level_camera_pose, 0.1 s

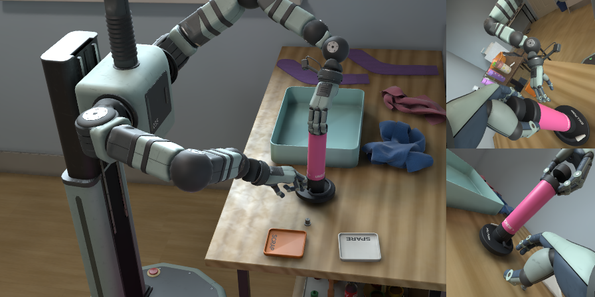R 103 1094 1462, 29 94 19, 94 -32 12, 41, tips 13 14 105, 19 68 106, 5 69 106, -8 34 56. L 183 933 1525, -1 100 0, 43 0 90, 44, tips 16 -11 104, 18 -68 105, 4 -67 106, -11 -60 102. Base. Camera 1158, -4 54 84, 100 7 0
R526774616529594519594468512041t500500500i500500500m500500500r500500500 L546733631499600500543500590044t500500500i500500500m500500500r500500500 B500500500

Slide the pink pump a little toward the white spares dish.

R529775608516595525598481509034t500502500i500496500m500495500 L550733627500600499526501596029t501470493i500517497m500511497r500501499
